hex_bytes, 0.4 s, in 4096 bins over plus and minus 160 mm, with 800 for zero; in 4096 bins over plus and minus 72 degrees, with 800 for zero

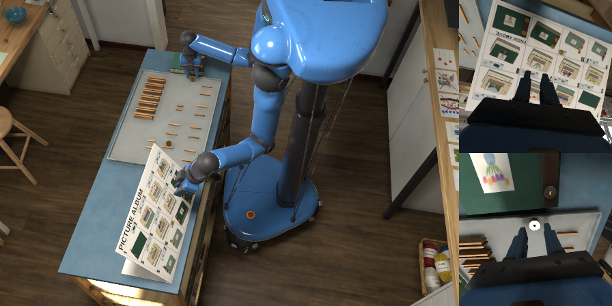R -173 1461 1391, 1 100 0, 100 -1 -4, 35. L -174 1300 679, -50 87 3, -7 0 -100, 22. Base. Camera 1510, 0 84 54, 100 -1 0

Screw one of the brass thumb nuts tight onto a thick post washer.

80080082E800800808A0A800800800800800800C3E800800800
